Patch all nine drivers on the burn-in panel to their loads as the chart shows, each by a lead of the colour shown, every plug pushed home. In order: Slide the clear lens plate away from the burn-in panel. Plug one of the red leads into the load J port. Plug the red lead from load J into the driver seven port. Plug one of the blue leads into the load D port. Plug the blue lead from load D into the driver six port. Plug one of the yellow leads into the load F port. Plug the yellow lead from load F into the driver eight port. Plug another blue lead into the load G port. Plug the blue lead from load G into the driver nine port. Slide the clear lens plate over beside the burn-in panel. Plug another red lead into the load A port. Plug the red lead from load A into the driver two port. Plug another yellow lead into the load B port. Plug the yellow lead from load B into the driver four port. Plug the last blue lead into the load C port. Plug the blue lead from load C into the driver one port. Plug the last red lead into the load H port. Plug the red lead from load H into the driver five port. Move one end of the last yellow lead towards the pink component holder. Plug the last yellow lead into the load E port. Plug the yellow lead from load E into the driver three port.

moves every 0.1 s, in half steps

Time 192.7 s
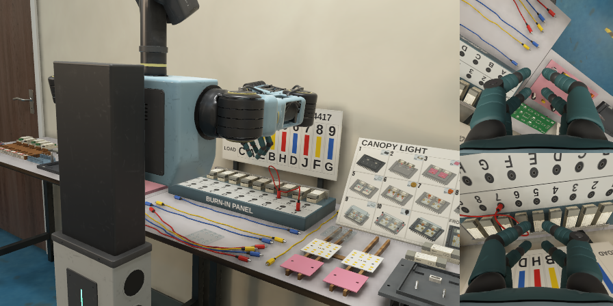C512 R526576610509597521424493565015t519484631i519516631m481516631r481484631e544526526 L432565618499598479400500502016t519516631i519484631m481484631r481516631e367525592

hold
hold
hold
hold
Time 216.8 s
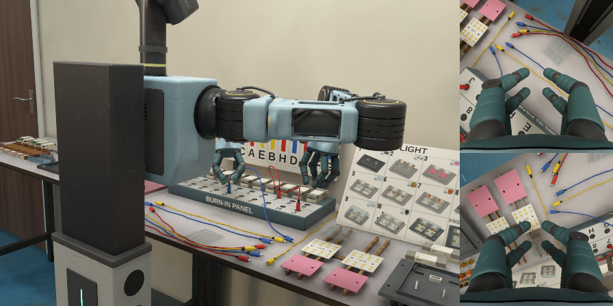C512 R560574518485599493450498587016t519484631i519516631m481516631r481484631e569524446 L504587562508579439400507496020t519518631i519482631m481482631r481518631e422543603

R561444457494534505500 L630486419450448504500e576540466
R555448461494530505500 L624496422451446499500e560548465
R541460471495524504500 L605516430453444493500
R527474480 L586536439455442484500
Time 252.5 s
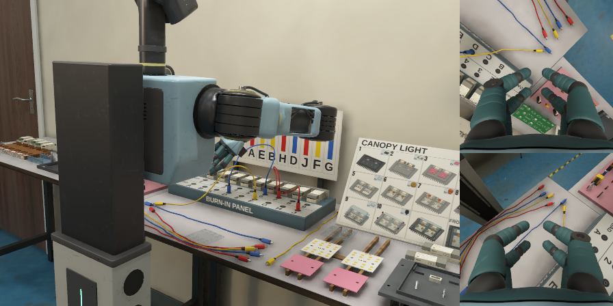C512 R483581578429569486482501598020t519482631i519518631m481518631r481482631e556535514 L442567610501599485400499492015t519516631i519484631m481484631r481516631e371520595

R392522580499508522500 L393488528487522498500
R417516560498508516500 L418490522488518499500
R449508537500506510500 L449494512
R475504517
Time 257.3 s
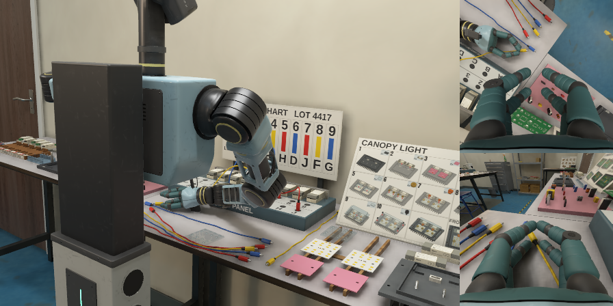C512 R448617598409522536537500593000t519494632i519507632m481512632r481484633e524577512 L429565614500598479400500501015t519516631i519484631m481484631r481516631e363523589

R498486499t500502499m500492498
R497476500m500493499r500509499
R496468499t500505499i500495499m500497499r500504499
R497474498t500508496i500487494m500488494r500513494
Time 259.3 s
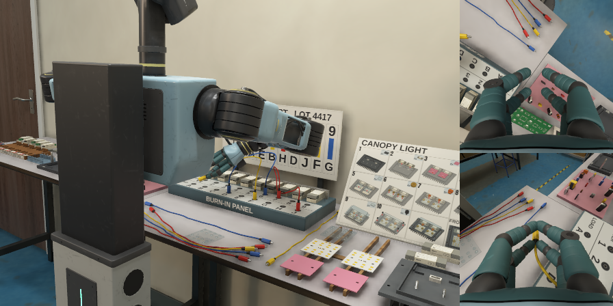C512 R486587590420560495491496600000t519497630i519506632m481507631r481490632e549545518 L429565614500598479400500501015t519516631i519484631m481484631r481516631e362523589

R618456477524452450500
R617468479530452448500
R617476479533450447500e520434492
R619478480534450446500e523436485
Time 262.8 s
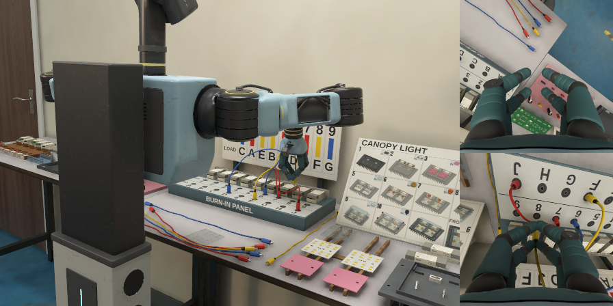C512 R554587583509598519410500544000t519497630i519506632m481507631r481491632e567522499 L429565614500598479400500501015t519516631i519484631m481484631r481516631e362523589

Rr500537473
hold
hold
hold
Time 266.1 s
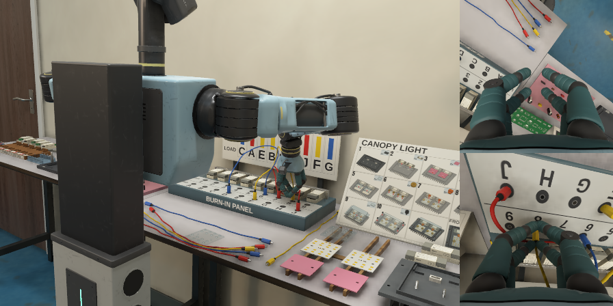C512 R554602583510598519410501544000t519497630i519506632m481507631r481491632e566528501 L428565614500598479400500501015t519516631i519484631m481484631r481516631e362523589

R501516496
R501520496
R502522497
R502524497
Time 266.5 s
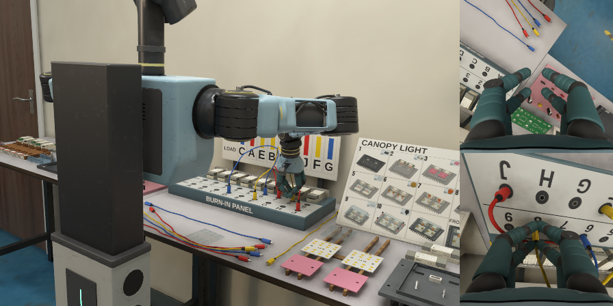C512 R554603583510598519410501544000t519497630i519506632m481507631r481491631e565529501 L428565614500598479400500501015t519516631i519484631m481484631r481516631e362523589

hold
hold
R501512496
R502508497
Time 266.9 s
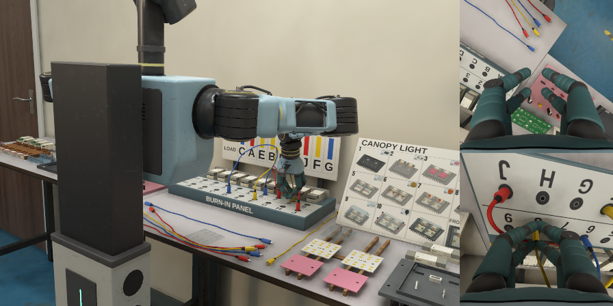C512 R554603583510598519410501544000t519497630i519506632m481507631r481491631e565529501 L428565614500598479400500501015t519516631i519484631m481484631r481516631e363523589

R502504497
R502500497
hold
hold
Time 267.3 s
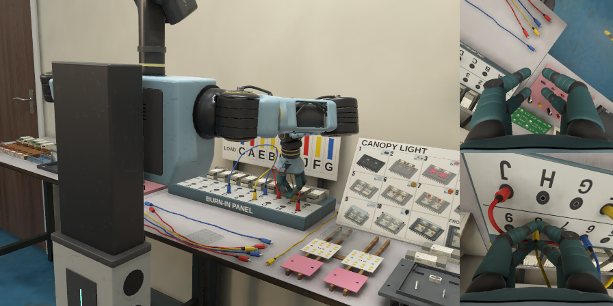C512 R554603583510598518410501544000t519497630i519506632m481507631r481491631e565529501 L429565614500598479400500501015t519516631i519484631m481484631r481516631e362523589

R500502497
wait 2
Rt500521487i500466475m500467477r500533477
Rt500508494i500482488m500482489r500519489
Rt500493499i500502497m500502497r500500497
Rt500488501i500510500m500509500r500493500
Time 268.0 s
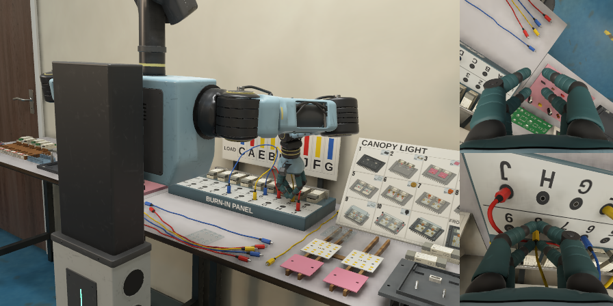C512 R554603583510598518410501544000t519494630i519506631m481508631r481490631e565529501 L429565614500598479400500501015t519516631i519484631m481484631r481516631e362523589

Ri500510500m500510500r500492500
Ri500508501m500509501r500493501
Rm500503500r500497500
Rt500499500
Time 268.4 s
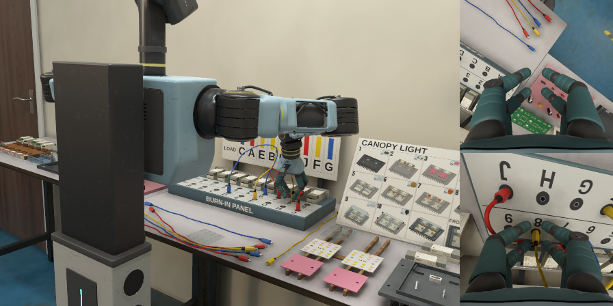C512 R554604583510598518410501544015t519484631i519515631m481517631r481483631e565529501 L429565614500598479400500501015t519516631i519484631m481484631r481516631e362523589

R501488498m500499500r500501500
R501472498
R500442497
R500408497
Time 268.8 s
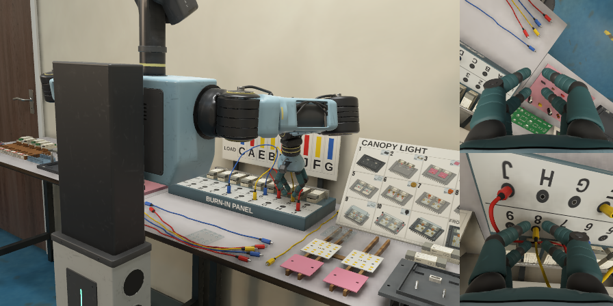C512 R554601583510598518410501544015t519484631i519516631m481516631r481484631e566528501 L429565614500598479400500501015t519516631i519484631m481484631r481516631e362523589

R500384493499500502500e504452491 L503500492
R502376487499502502500e504446488 L509500487498500499500
R507388470496508505500e508450476 L528506471491496499500
R512414447493516507500 L555512448481494496500
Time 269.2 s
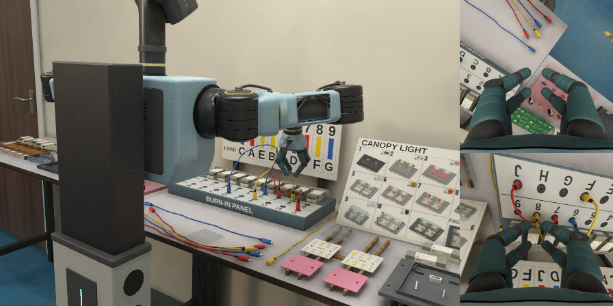C512 R554582582509598518411500545016t519484631i519516631m481516631r481484631e567520498 L430566612500597478400500501015t519516631i519484631m481484631r481516631e363523589

R518440421490524510500 L582518424471490496500
R522462402488528513500 L603522406465488494500
R524476392487532515500 L612524396460486493500
R527480388487534515500 L617526390459486492500
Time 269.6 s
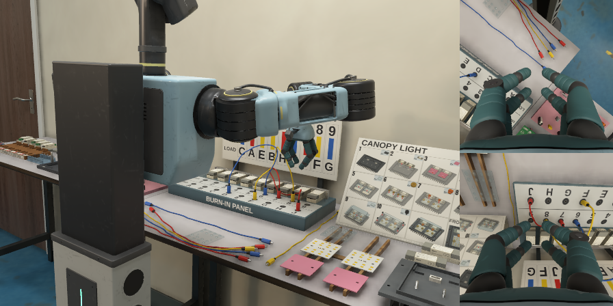C512 R556574571506599513416498555016t519484631i519516631m481516631r481484631e570517487 L442568602503593464400502496015t519516631i519484631m481484631r481516631e370522595

R525482387487536515500 L617528390457484491500e574504541
R525482387487536515500 L618528388457484491500
R525484387485534517500 L617528390457484491500
R526484386484534515500 L617530390457484491500
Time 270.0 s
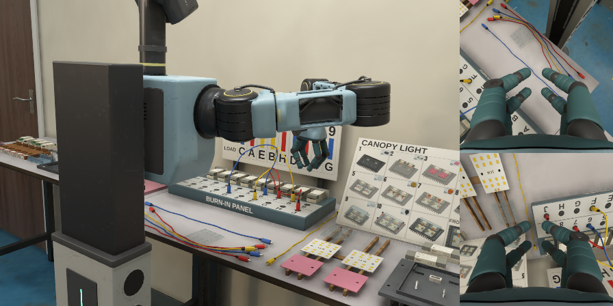C512 R561571551499600505430495572016t519484631i519516631m481516631r481484631e573518472 L463573582510581443401503487015t519516631i519484631m481484631r481516631e382523601

R526484386484534515500 L617530390457484491500e588534529
R525484387484536515500 L619530391457484491500e591538524
R525484387485536517500 L617532390457484491500e593544518
R527484388485536517500 L616532391457482491500
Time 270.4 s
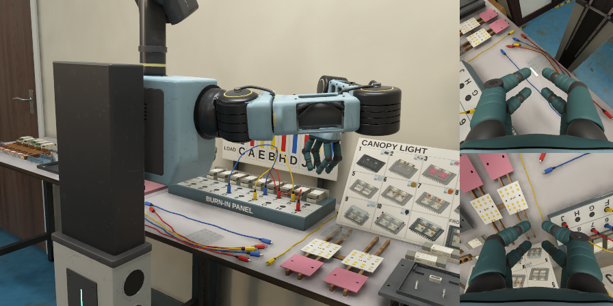C512 R565569533491600499446496584016t519484631i519516631m481516631r481484631e572520457 L482578565518565427402502478015t519516631i519484631m481484631r481516631e397529606

R526482390487534515500 L615534393458482489500
R525484394485532514500 L611536395458478489500
R520486411486528512500 L603544406461470486500e565582485
R515490435490520510500 L589554419465458484500
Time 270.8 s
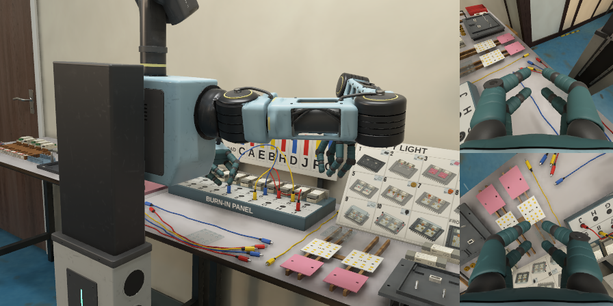C512 R569566517482598495462498592016t519484631i519516631m481516631r481484631e569522444 L501583548528546416405501468015t519516631i519484631m481484631r481516631e411540605

R507494460494512505500 L575564434470444483500
L563572444474434481500e476612458
L555578451477430481500e467622446
L552580456479430482500e466628431
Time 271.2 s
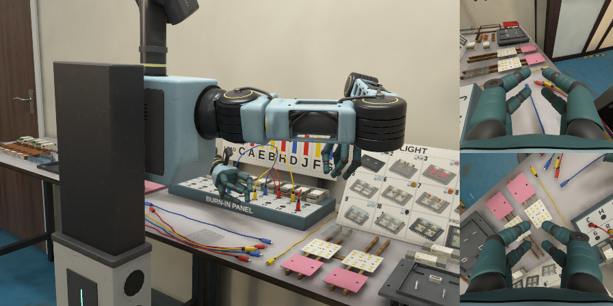C512 R570566512480598494467499594016t519484631i519516631m481516631r481484631e567523441 L513593538557530423419501441015t519516631i519484631m481484631r481516631e411556600

L545582461483438485500e477616426
R498498499 L539584467490452493500
L532578474497468498500
L522564479500482503500
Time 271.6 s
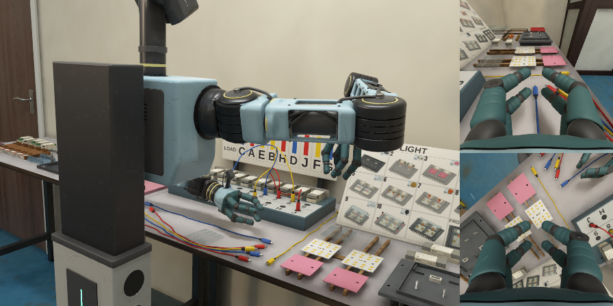C512 R570566512480598493467500594016t519484631i519516631m481516631r481484631e567523441 L521606533577521440439500421015t519516631i519484631m481484631r481516631e409572589

L514544488502492504500
hold
hold
hold
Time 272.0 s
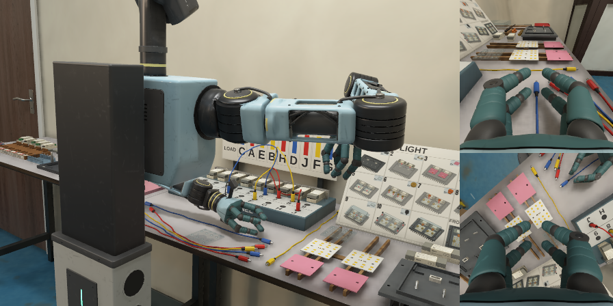C512 R570566512480598493467500594016t519484631i519516631m481516631r481484631e567523441 L523612531579522443441500419015t519516631i519484631m481484631r481516631e411575586

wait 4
R496498499 L496500499
R494498501 L494500501
hold
hold
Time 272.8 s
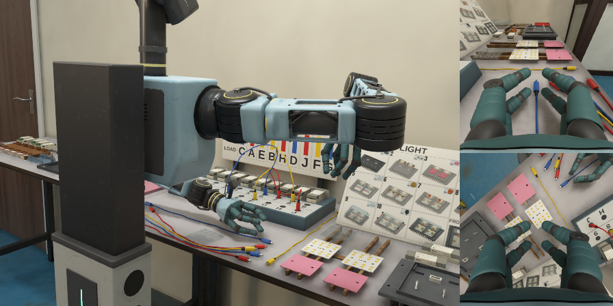C512 R570565512480598493467500594016t519484631i519516631m481516631r481484631e567523441 L523612531579523443441500419015t519516631i519484631m481484631r481516631e411575586

hold
hold
L502506497
L506516495
L510526493
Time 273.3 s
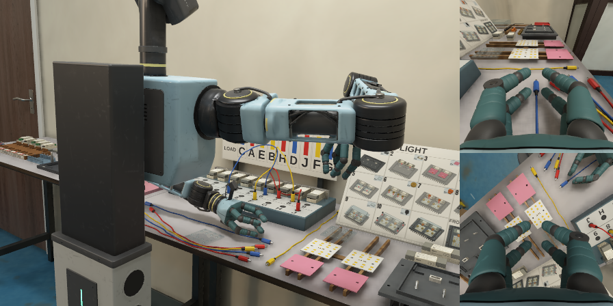C512 R570565512480598493467500594016t519484631i519516631m481516631r481484631e567523441 L523613531579523443441500419015t519516631i519484631m481484631r481516631e411576586

L510532493
L506528495
L502522497t500495500i500505500m500505500r500495500
L498514499
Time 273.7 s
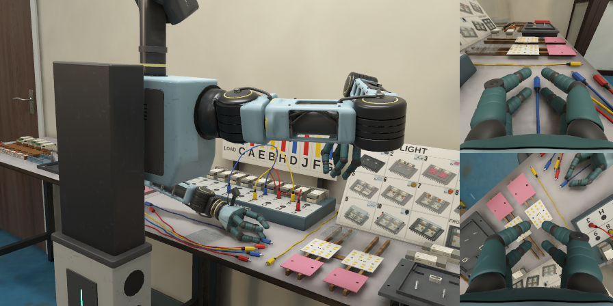C512 R570565512480598493467500594016t519484631i519516631m481516631r481484631e567523441 L525617530579522443441500419011t519514631i519486631m481485631r481515632e412579582

Lt500495500i500505500m500505500r500494500
Lt500495500i500505500m500506500r500493500
Lt500495500i500505500m500507499r500493499
Lt500495500i500505500m500508499r500492499
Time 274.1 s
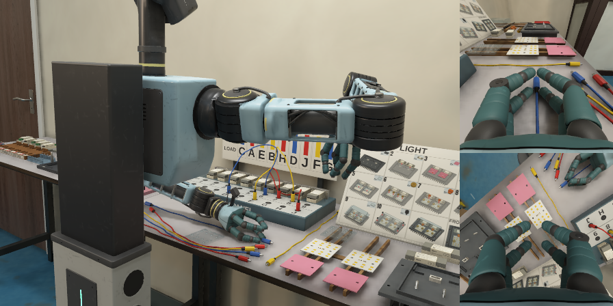C512 R570565512480598493467500594016t519484631i519516631m481516631r481484631e567523441 L525617530579522443441500419000t519507631i519492631m481487632r481513633e412579582

L500508500t500496500i500505500m500508499r500491499
L500502500m500508499
L502490501t500496499i500505498m500507498r500492497
L504470505505504504500t500495498i500507497m500507497r500491496
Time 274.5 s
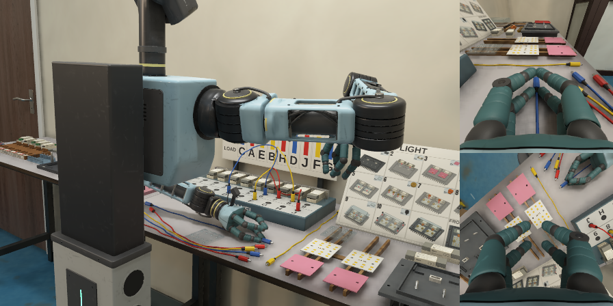C512 R570566512480598493467500594016t519484631i519516631m481516631r481484631e567523441 L525617530579523443441500419000t519506632i519493632m481491632r481510633e412579582

L506444512510512507500t500494498i500508497m500508497r500490496
L508416526518526513500t500486493i500520489m500520489r500478488
L508398543525540520500t500478487i500532479m500532479r500467478e582326604
L508386557533550529500t500475483i500537472m500537473r500462472e591302589
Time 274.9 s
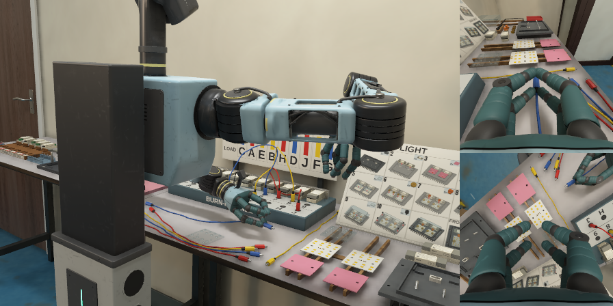C512 R570565512480598493467500594016t519484631i519516631m481516631r481484631e567523441 L526604534568533435430503428000t519504631i519494632m481492631r481508632e420564594

L509382566538554533500t500476484e588302559
L511388567544552535500
R497498498 L511398567550548534500
L513420564557538534500
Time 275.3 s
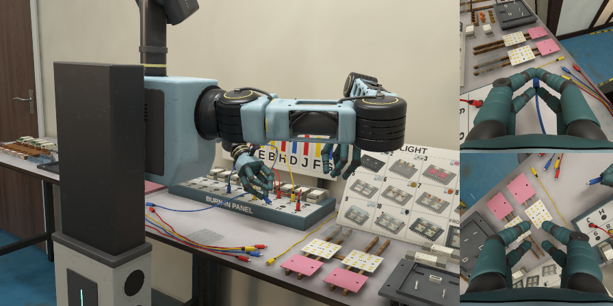C512 R570565512480598493467500594016t519484631i519516631m481516631r481484631e567523441 L528588544541559431413503451000t519503631i519494632m481492631r481508632e433535602

L514442562564530531500
L517458562569524528500e574380452
L517468562573520526500
L517474562574518524500
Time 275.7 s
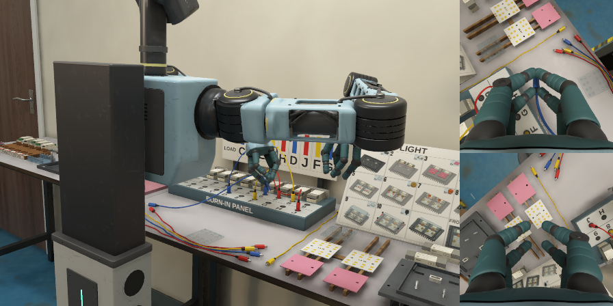C512 R570565512480598493467500594016t519484631i519516631m481516631r481484631e567523441 L530583553524583449407504463000t519503631i519494632m481492631r481508632e444516596

L515476561574518524500
L515478561574518524500
L514480562574518524500
L514486562574518524500
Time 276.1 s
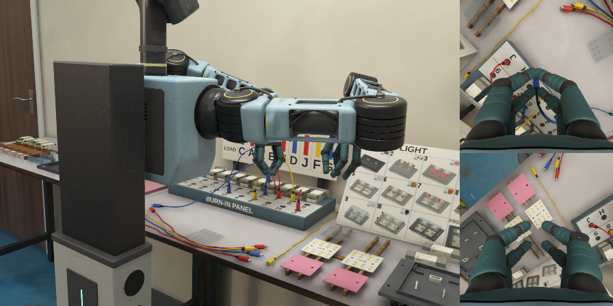C512 R570566512480598493467500594016t519484631i519516631m481516631r481484631e567523441 L533580565507599488403504476000t519503631i519494632m481492631r481508632e454505585

L514492559570516523500
L514512552556514518500e551520443
L514532545541510512500e539544467
L511544533525506506500e528558488
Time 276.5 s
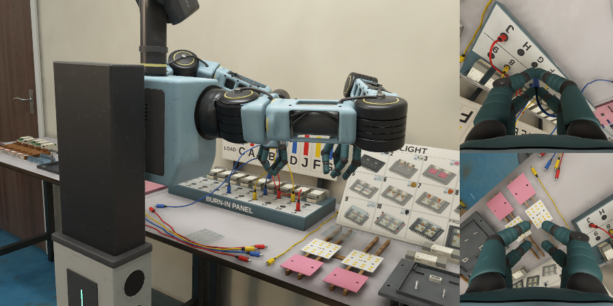C512 R570566512480598493467500594016t519484631i519516631m481516631r481484631e567523441 L535582574497599517401500484000t519503631i519494632m481492631r481508632e463506575

L508544523e517556500
L503532510
hold
L497506500
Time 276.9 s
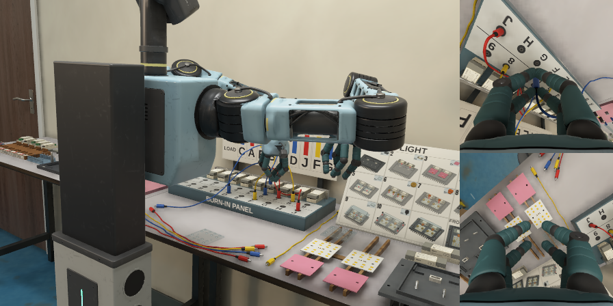C512 R570565512480598493467500594016t519484631i519516631m481516631r481484631e567523441 L536587576497598521401500484000t519503631i519494632m481492631r481508632e465512575

L497502500500500500500
L497500500
hold
hold
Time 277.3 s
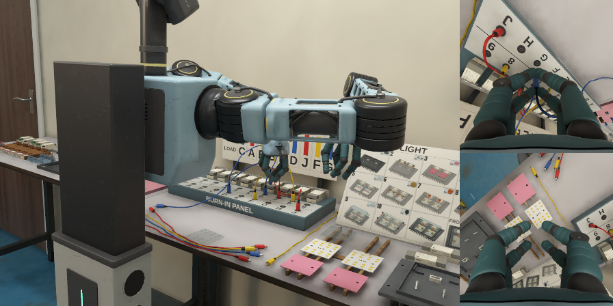C512 R570566512480598493467500594016t519484631i519516631m481516631r481484631e567523441 L537587576497598520401500484000t519503631i519494632m481492631r481508632e465513575

hold
L497498498
L497500490
L499502482502500501500
L501504468502500504500e513522485
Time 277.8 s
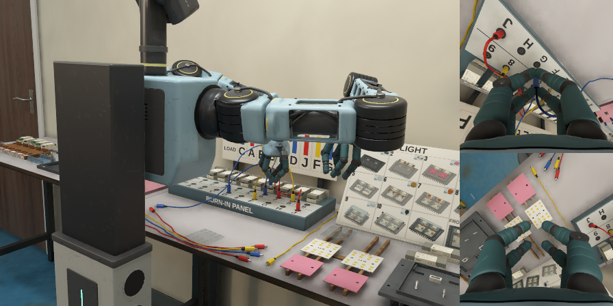C512 R570565512480598493467500594016t519484631i519516631m481516631r481484631e567523441 L537588575496598521401500484000t519503631i519494632m481492631r481508632e465513575

L502508460504500505500
L501518461
L499532477502500504500e512538487
L496544499e507544497
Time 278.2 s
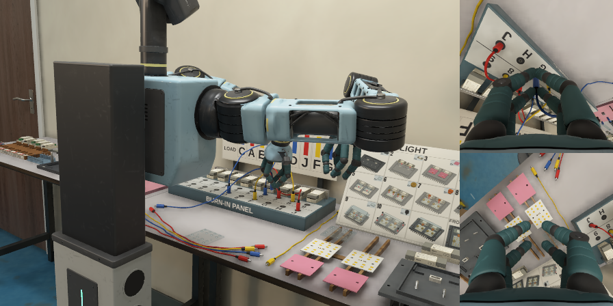C512 R570565512480598493467500594016t519484631i519516631m481516631r481484631e567523441 L537591570494597522401497484000t519503631i519494632m481492631r481508632e467517572

L491552519
L490548530
L490538530
L491528526
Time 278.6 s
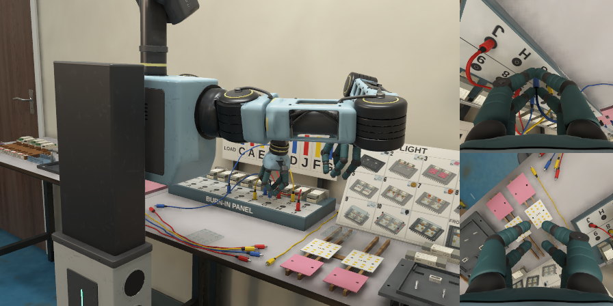C512 R570566512480598493467500594016t519484631i519516631m481516631r481484631e567523441 L537598574493597522401496484000t519503631i519494632m481492631r481508632e467523573

L492520521
L494514515
L496510509
L496508505
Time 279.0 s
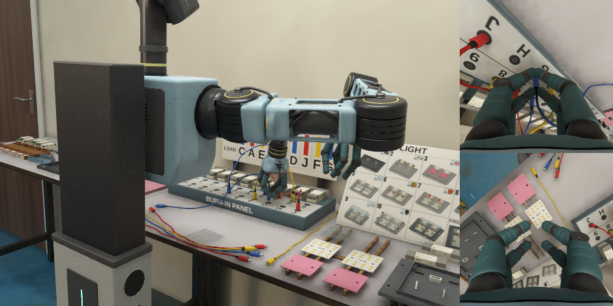C512 R570565512480598493467500594016t519484631i519516631m481516631r481484631e567523441 L536601577493597522401497484000t519503631i519494632m481492631r481508632e467525574

L496508502
L496508499
L496510499
L496512499
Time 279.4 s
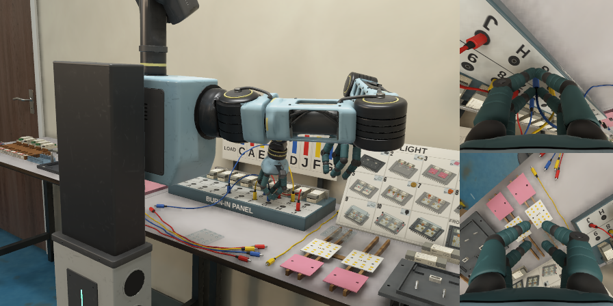C512 R570565512480598493467500594016t519484631i519516631m481516631r481484631e567523441 L536602577493597522401497484000t519503631i519494632m481492631r481508632e467525574

L497512500
hold
hold
hold
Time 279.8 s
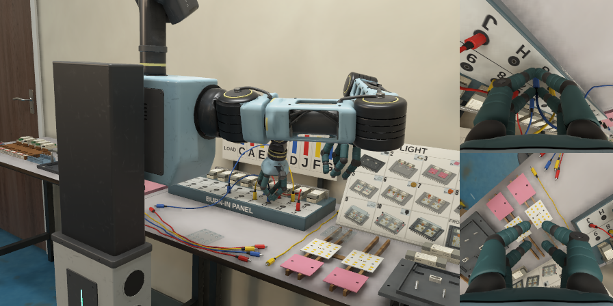C512 R570565512480598493467500594016t519484631i519516631m481516631r481484631e567523441 L536603577493597523401497484000t519503631i519494632m481492631r481508632e467526574

L496512499
L496514499
L497518498
L497520498e501524498
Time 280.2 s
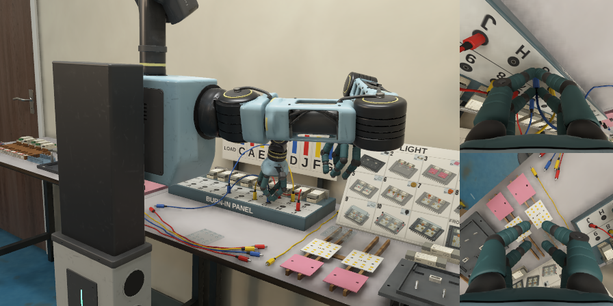C512 R570565512480598493467500594016t519484631i519516631m481516631r481484631e567523441 L536603577493597523401497484000t519503631i519494632m481493631r481508632e467526574

hold
L497512500
L497504500
L496496502
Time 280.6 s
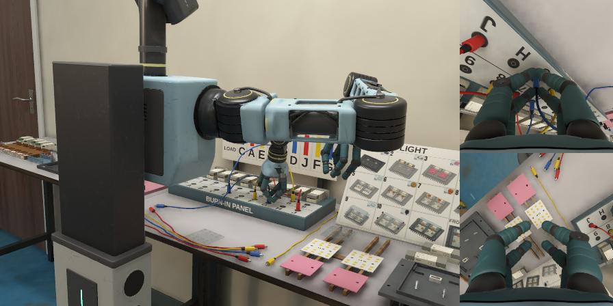C512 R570565512480598493467500594016t519484631i519516631m481516631r481484631e567523441 L536604576493597523401497484000t519503631i519494632m481493631r481508632e467528574

hold
hold
L496498499
L496498499
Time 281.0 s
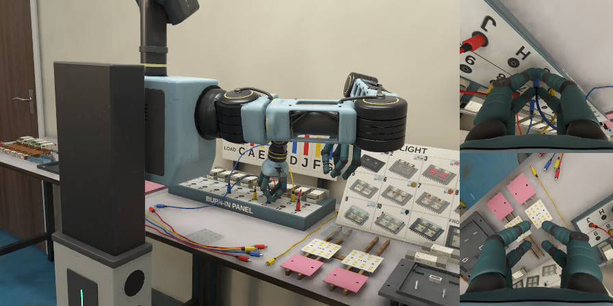C512 R570566512480598493467500594016t519484631i519516631m481516631r481484631e567523441 L536604577493597522401497484000t519503631i519494632m481493631r481508632e467528575

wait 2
Lt500480487i500533476m500532477r500466476
Lt500492494i500518488m500518489r500481488
Lt500507499i500498497m500499498r500500497
Lt500512501i500490500m500492500r500508499
Lm500491500r500508500
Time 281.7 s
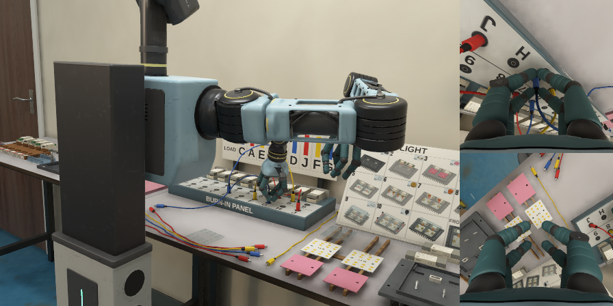C512 R570565512480598493467500594016t519484631i519516631m481516631r481484631e567523441 L536604577493597522401497484001t519510630i519492630m481489631r481511631e467528575

Lr500507500
Lt500502500m500497500r500503500
Li500498500
L497488500m500501500r500499500
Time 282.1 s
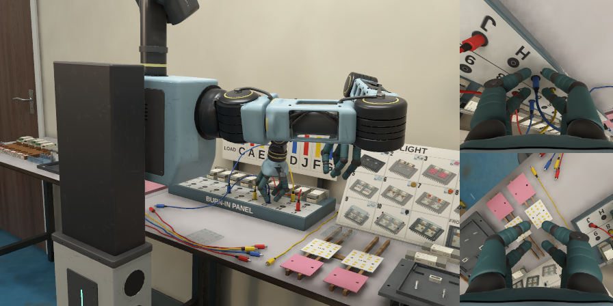C512 R570565512480598493467500594016t519484631i519516631m481516631r481484631e567523441 L536604577493597522401497484015t519516631i519485631m481483631r481517631e467528575

L496470499
L497440500
L497406498
R493500503 L493382500
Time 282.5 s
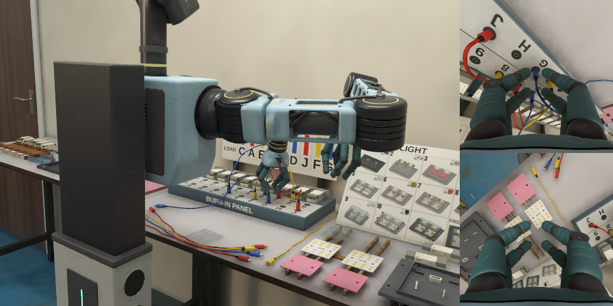C512 R570566512480598493467500594016t519484631i519516631m481516631r481484631e567523441 L536594577494597522401497484015t519516631i519484631m481484631r481516631e466524576

R485500507499500502500 L485372504e482432514
R465504521498502506500 L462386512496502499500e465432534
R435510545496502512500 L431414524491502499500
R406516568494504518500t500498500i500503500m500502500r500498500e522486565 L398442535488504499500
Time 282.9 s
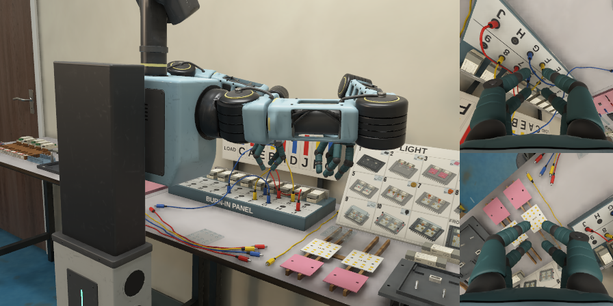C512 R564567516476597492467500595016t519484631i519516631m481516631r481484631e568523444 L530577579495598520401498485016t519516631i519484631m481484631r481516631e460513582

R383518586494504523500e525484585 L374464544486504499500
R370520594492504524500t500498500r500498500e523482601 L359476548483506500500
R365522594494506525500i500501500e518488607 L352482548480506500500
R363524596494506525500e513494615 L350482547480506500500
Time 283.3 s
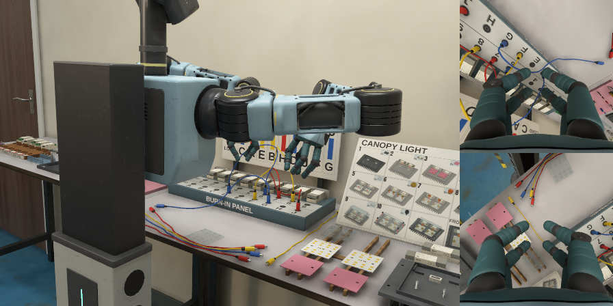C512 R545570531464593488469500595021t519482631i519519631m481518631r481482631e572520459 L509573586497599512401498489016t519516631i519484631m481484631r481516631e440508596

R363524596496506526500e505500620 L350484547482506501500
R363524596494506528500e496508628 L350486549483504500500
R362524598494506528500e488512625 L350486549483504500500
R362524598494506528500e478518630 L350486549481506499500
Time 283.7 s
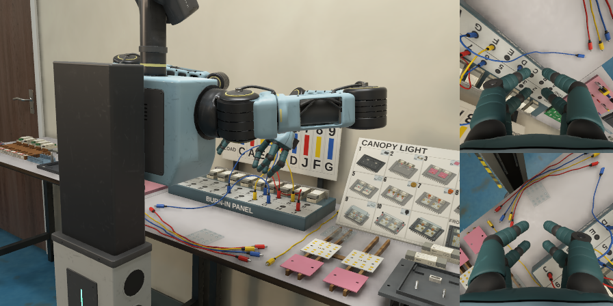C512 R523574546451586486472500596021t519481631i519519631m481518631r481482631e572520478 L486570594499600503400499492016t519516631i519484631m481484631r481516631e414508604

R362526598496506526500 L350486549482506501500
R362526598496506526500 L352486548482506501500
R364526599496506526500 L353486549482506501500
R365526597496506526500e436544619 L353488549483506500500e366530460
